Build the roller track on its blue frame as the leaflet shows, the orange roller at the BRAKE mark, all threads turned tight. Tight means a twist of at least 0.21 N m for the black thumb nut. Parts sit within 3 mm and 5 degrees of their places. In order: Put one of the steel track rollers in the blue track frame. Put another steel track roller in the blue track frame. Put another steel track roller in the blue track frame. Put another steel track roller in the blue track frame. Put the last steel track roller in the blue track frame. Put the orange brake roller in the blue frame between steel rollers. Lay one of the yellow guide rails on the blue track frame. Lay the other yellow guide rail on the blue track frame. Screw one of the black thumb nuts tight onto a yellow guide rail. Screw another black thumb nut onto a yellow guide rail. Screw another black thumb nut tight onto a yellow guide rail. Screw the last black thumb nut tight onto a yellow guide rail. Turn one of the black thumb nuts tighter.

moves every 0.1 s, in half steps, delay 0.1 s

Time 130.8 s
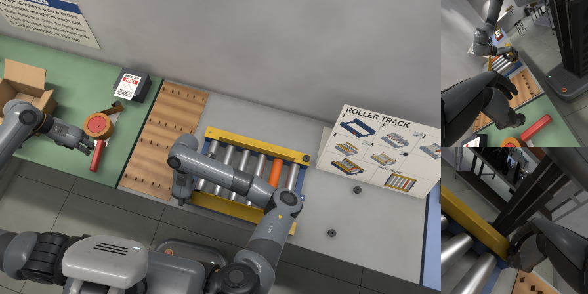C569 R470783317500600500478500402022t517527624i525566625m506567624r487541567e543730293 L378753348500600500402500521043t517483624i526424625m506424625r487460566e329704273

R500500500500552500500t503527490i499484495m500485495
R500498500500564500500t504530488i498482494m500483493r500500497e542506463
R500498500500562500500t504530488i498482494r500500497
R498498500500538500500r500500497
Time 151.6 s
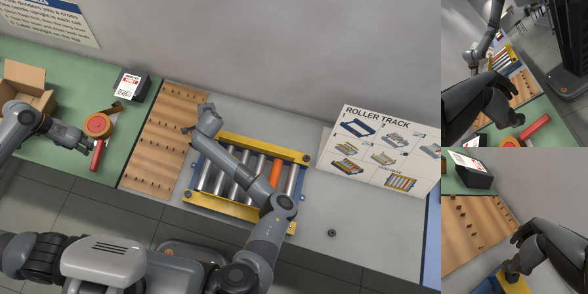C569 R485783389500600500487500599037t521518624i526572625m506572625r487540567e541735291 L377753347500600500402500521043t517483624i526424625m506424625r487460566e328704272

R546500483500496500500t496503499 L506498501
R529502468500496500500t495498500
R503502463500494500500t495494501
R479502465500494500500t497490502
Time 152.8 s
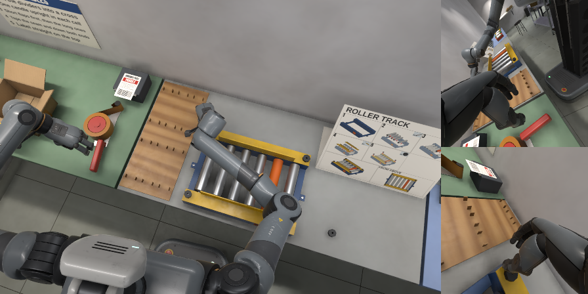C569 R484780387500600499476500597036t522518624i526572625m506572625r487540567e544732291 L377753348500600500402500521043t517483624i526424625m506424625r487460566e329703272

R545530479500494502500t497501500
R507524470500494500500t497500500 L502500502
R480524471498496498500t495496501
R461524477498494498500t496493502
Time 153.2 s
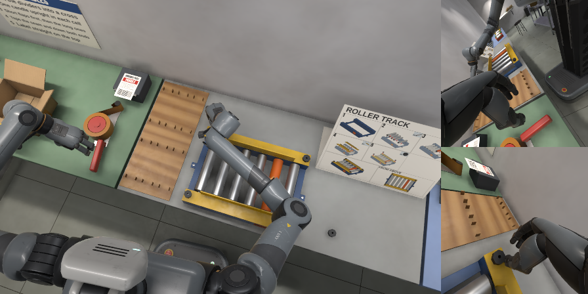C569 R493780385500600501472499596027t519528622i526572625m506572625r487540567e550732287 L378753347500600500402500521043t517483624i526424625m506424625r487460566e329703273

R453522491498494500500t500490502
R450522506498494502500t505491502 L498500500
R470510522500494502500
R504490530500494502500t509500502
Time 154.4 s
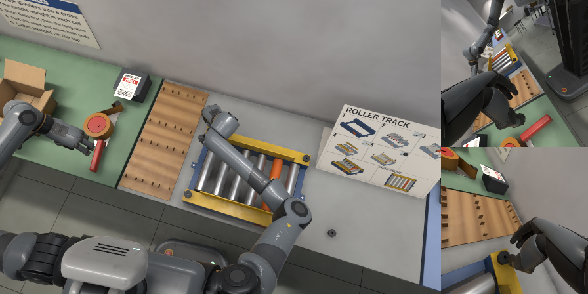C569 R489780384500600501461499592024t513531621i526572625m506572625r487540567e550732287 L378753347500600500402500521043t517483624i526424625m506424625r487460566e329703273

R463512499498494500500t505487503
R486498482498494502500t509491503 L496502503
R515494475499496504500t510493502 L496500501
R529504470499496504500t511491502
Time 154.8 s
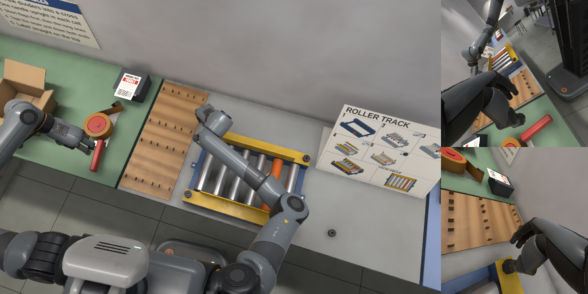C569 R485780384501600500456501590030t507524623i526572625m506572625r487540567e548731289 L378754348500600500402500521043t517483624i526424625m506424625r487460566e329704273

R527514472500496502500t508501502i499494500m500494500
R517524482500498500500t502506500
R506516497i499494500m500494500 L502502502
Rt499508499i500496500m500499500 L501504506
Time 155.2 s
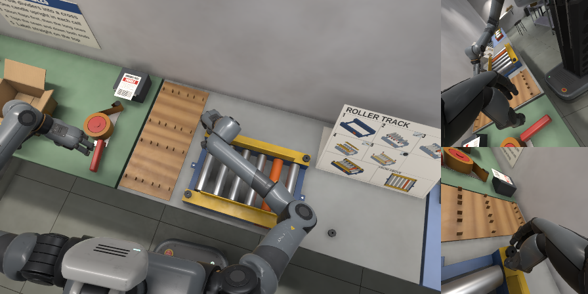C569 R490782379500600500453500588026t518525625i525568625m506568625r487540567e553731284 L378753347500600500402500521043t517483624i526424625m506424625r487460566e329704273

R500504500t500502499i500498499m500499499
Rt501514496i499493498m500494497r500500499
Rt503526491i499487496m500488495r500500497
R500500500500516500500t504533486i499482494m500483493 L500500500
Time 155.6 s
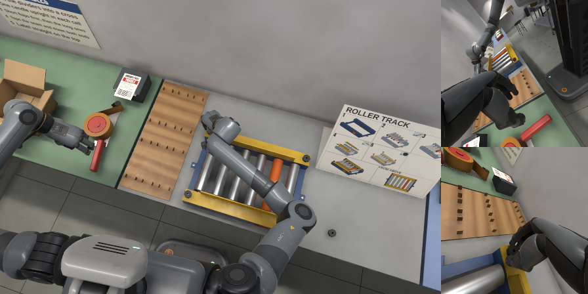C569 R490784379500600500454500589021t517528624i525566625m506566625r487540567e553731284 L378753348500600500402500521043t517483624i526424625m506424625r487460566e329704273

R500500500500542500500r500500497
R500498500500558500500r500500497
R500498502500564500500t505529489i499484495m500486495r500500497
R500498502500552500500t505523492i499487496m500488495r500500497
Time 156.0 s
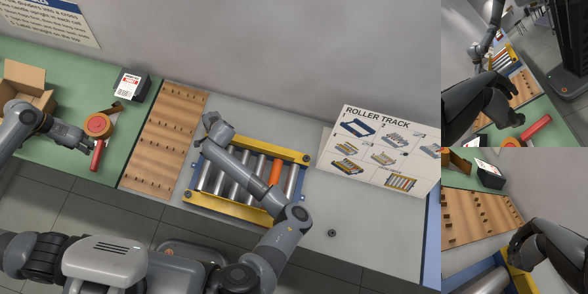C569 R489784379500600500478500597018t515530623i525565625m506565624r487540563e550736283 L378753348500600500402500521043t517483624i526424625m506424625r487460566e329704273

R502498502500526500500t507527490i499486495m500486494r500500497
Rt508530487i499484494m500484493
Rt509532486r500501497
Rm500484493
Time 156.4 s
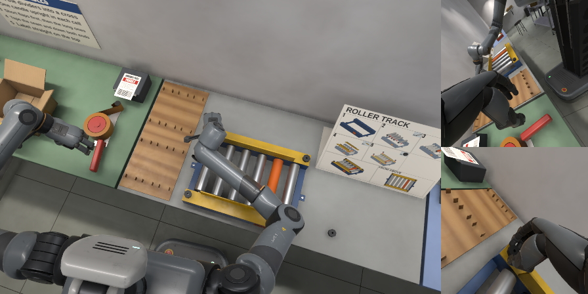C569 R489784379499600500501500600018t514530623i525564624m506565624r487540559e546739283 L378753348500600500402500521043t517483624i526424625m506424625r487460566e329704273

R502498502500516498500
R502498502500542498500t509532487r500501499
R502498502500560500500e460514516
R502498502500564500500
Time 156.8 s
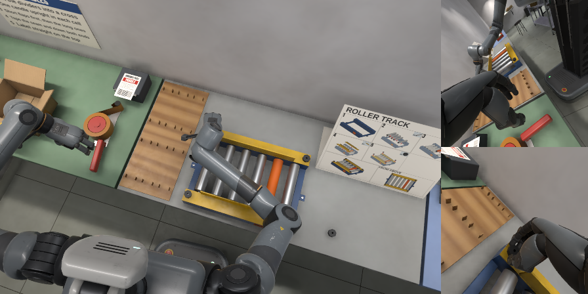C569 R489784379500600500514500599018t514530623i525564624m506565624r487542557e543741284 L378753348500600500402500521043t517483624i526424625m506424625r487460566e329704273

R502496500500552498500
R504496499500526498500t511532486r500501500
R504498499500508500500
Rt513532486
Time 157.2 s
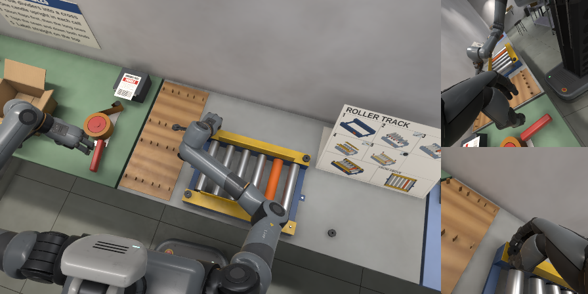C569 R489784379500600500547500588018t512530623i525564624m506565624r486542556e535743287 L378754348500600500402500521043t517483624i526424625m506424625r487460566e329704273

hold
R504496499500516500500
R504496499500542500500
R504496499500560498500
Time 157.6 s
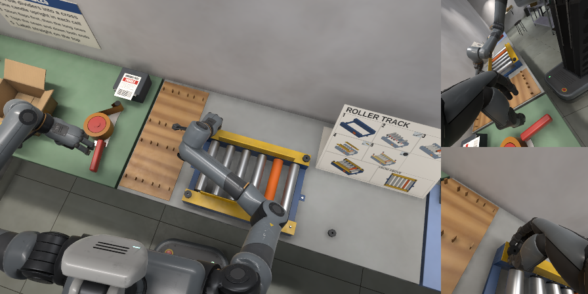C569 R489784379499600500551500586018t513530623i525564624m506565624r486543557e534743287 L378753348500600500402500521043t517483624i526424625m506424625r487460566e329704273

R504496499500568498500t513533486i499484494e438496526
R504496499500554498500
R504496497500528500500
Rt515533486m500486494
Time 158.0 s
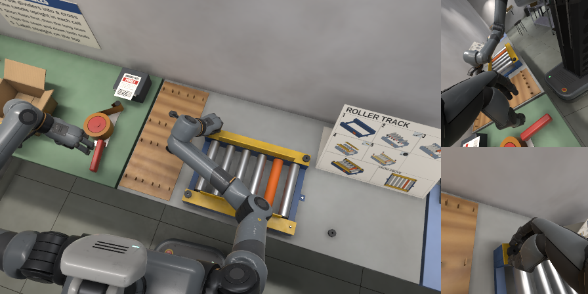C569 R489784379500600500581500558018t513530623i525564624m506564624r486543557e523743291 L378753348500600500402500521043t517483624i526424625m506424625r487460566e329704273

R500498500 L500498498
hold
L500500498
Rt508518495i499491498m500493498
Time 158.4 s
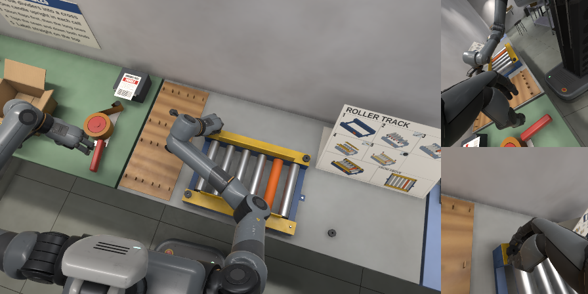C569 R489784379500600500583500556018t514529623i525564624m506564624r486543557e522744291 L378753348500600500402500521043t517483624i526424625m506424625r487460566e329704273

Rt499500500i500499500m500499500
Rt500499500i500501500m500501500
Rt501499500i500502500m500502500
Rt502499500i500502500
Rt501498500i500503500m500503500
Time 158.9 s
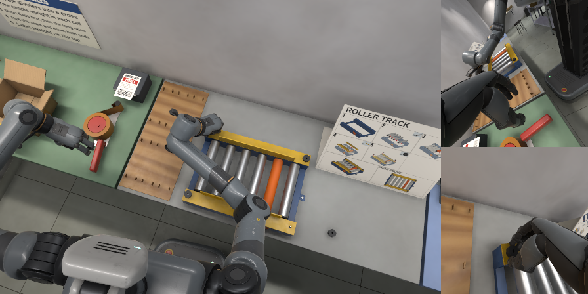C569 R490784379500600500583500556022t512527623i525566625m506565624r486543557e522743292 L378753348500600500402500521043t517483624i526424625m506424625r487460566e329704273

Rt501497500i500503500m500503500
hold
Rt502498500i500500499m500501500r500499504
Rt502500500i500499500r500498506
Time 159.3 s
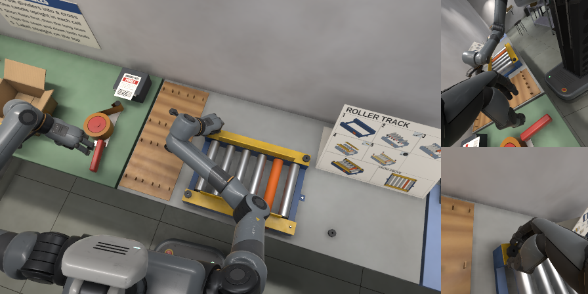C569 R489783379500600500583500555028t514524624i526569625m506569625r486543557e522743292 L378753348500600500402500521043t517483624i526424625m506424625r487460566e329704273

Rt502500500r500497507
Rt502501500r500498506 L502500500
hold
Ri500501500
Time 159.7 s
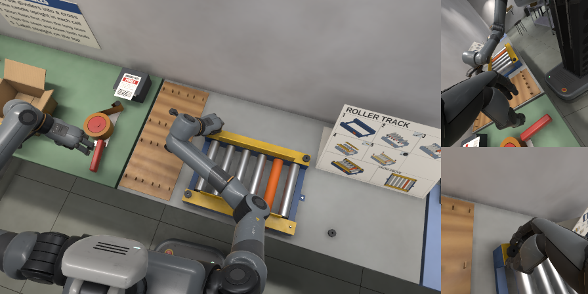C569 R489783379500600500583500555028t516524624i525568625m506569625r487540564e522743292 L378753347500600500402500521043t517483624i526424625m506424625r487460566e329704273

R502498500r500500501
R502492500
R502480500
R504462497500498500500t500495500i500505500m500505500
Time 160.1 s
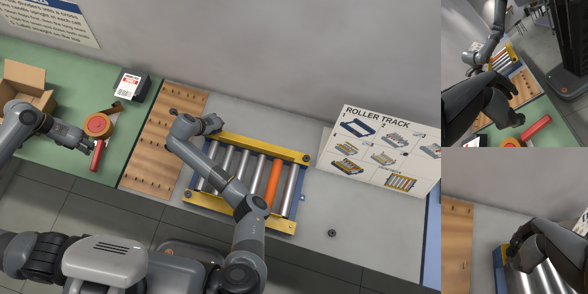C569 R489782379500600500583500555028t517524624i526569625m506569625r487540566e522743292 L378753348500600500402500521043t517483624i526424625m506424625r487460566e329704273

R507444495500492500500
R521444484500480500500t500496500
R540462466500464500500
R556484452498450500500e601508442
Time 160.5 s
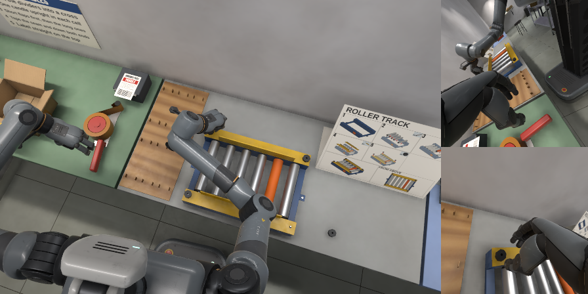C569 R492772377500600501577500564037t517520624i526574625m506574625r487540566e527742291 L378753348500600500402500521043t517483624i526424625m506424625r487460566e329704273

R567496444498442500500e612502425 L502498500
R568500442500438500500e611494411
R568500442500436500500
R566500442500438500500
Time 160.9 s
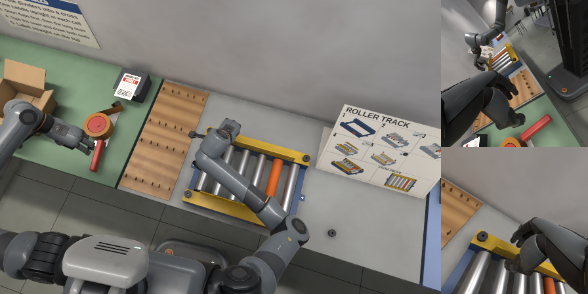C569 R506771365500600500542500591037t517520624i526574625m506574625r487540566e549743276 L378753348500600500402500521043t517483624i526424625m506424625r487460566e329704273

R566500442498438500500
R567500444498438502500
R569500444500436502500
R571500444500436500500
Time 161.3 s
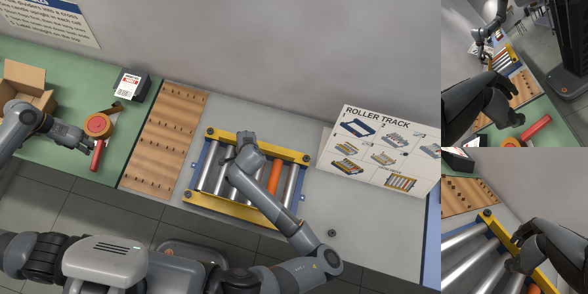C569 R521771352500600500496500600037t517520624i526574625m506574625r487540566e568735254 L378753348500600500402500521043t517483624i526424625m506424625r487460566e329704273

R571500444500438500500
R569500444498440502500
R571500444498438500500
R573500445500438500500
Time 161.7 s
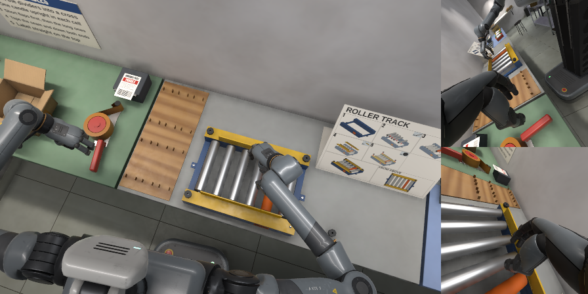C569 R535771340501600500451500587037t517520624i526574625m506574625r487540566e579715238 L378753348500600500402500521043t517483624i526424625m506424625r487460566e329704273

R573502445498438500500
R571500446498438500500
R571500446498438500500
R571500444498438502500
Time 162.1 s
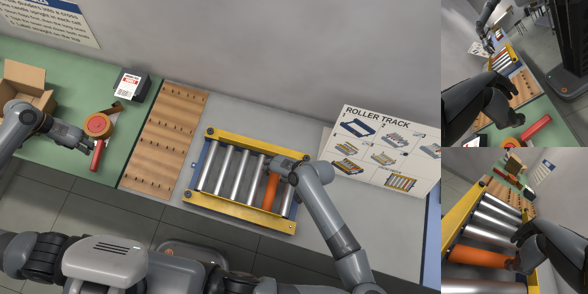C569 R549770328501600501417501556037t517520624i526574625m506574625r487540566e581701232 L378753348500600500402500521043t517483624i526424625m506424625r487460566e329704273

R570500442498436502500
R568500442498436500500
R568502442496436499500
R568502442496436499500
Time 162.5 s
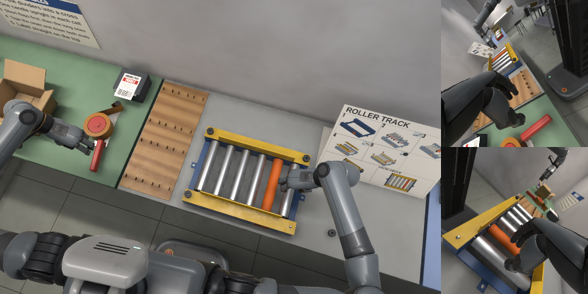C569 R564770316501600502401501512037t517520624i526574625m506574625r487540566e581702231 L378753348500600500402500521043t517483624i526424625m506424625r487460566e329704273

R568502442496436501500
R570502442496436501500
R570502442498436498500
R570502442498436498500
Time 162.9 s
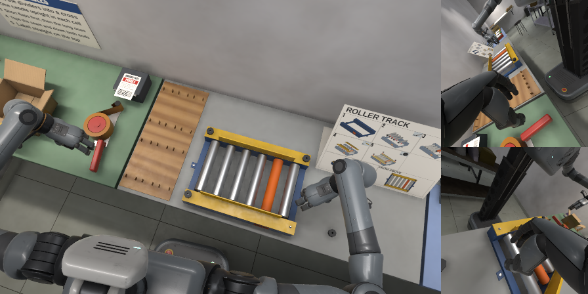C569 R578770303500600501406501465037t517520624i526574625m506574625r487540566e581703232 L378753348500600500402500521043t517483624i526424625m506424625r487460566e329704273

R570502440498436498500
R568502440498438498500
R568504442496438499500
R561514447496444499500
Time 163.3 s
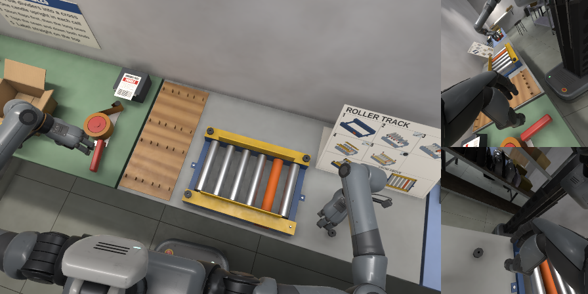C569 R593770291500600502432501426037t517520624i526574625m506574625r487540566e581701231 L378753348500600500402500521043t517483624i526424625m506424625r487460566e329704273

R547530458498456498500
R530544474498472498500
R512554489
R502558498500496498500
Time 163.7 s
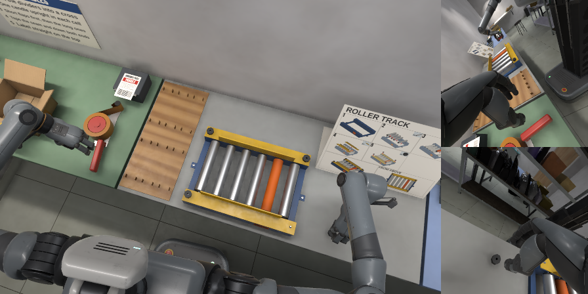C569 R601777284500600500455500411037t517520624i526574625m506574625r487540566e581701230 L378753348500600500402500521043t517483624i526424625m506424625r487460566e329704273

R500558500
R500546500
R500530498
R500516500
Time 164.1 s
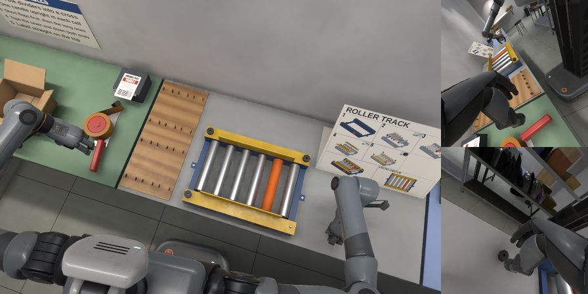C569 R602788284501600500456501410037t517520624i526574625m506574625r487540566e580709231 L378753348500600500402500521043t517483624i526424625m506424625r487460566e329704273

R500508498
hold
hold
hold
R500510500
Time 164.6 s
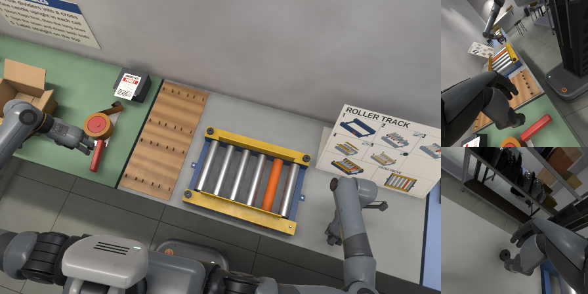C569 R602790284501600500456501410037t517520624i526574625m506574625r487540566e580710232 L378753348500600500402500521043t517483624i526424625m506424625r487460566e329704273

R502522498t500504500i500497500m500497500
R502536498500500502500t500506500i499491500m500492500
R500542500t500506500i499492500m500495500
R500536500t500505500m500495500
